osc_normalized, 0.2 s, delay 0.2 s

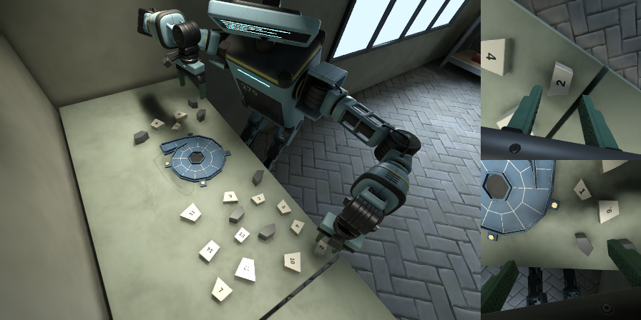R 371 -146 230, 1 0 -100, 0 -100 0, 110. L 463 579 72, 2 -1 -100, -9 100 -1, 45. Base. Camera 859 489 768, -51 -37 -78, -66 75 8

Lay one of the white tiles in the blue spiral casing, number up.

[0.000, 0.000, 0.000, 0.000, 0.000, 0.000, -1.00, -0.013, 0.000, -0.098, 0.000, 0.000, 0.000, 0.17, 0.000, 0.000, 0.000]
